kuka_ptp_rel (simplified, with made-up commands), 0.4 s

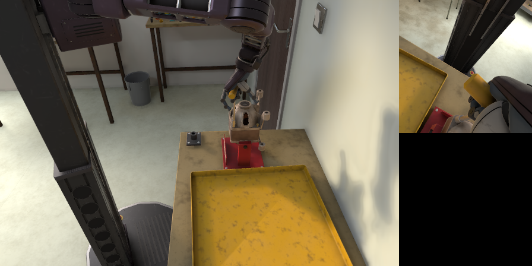R joints 85 33 -121 90 103 -65 -97, 430 -157 269, 24 -29 -93, -83 44 -35, 55, tips 11 -11 103, 17 35 55, 3 80 105, -8 30 51, -16 28 50. Torso joints 900. Base. Camera 53 -822 767, 26 74 -62, 93 -36 -4

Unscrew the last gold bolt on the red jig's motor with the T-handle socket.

PTP_REL {A1 2.68, A2 -5.64, A3 -3.64, A4 4.54, A5 -10.64, A6 -5.31, A7 -33.80}
GRIP(56.3)
SET_torso({t1 -4.2})
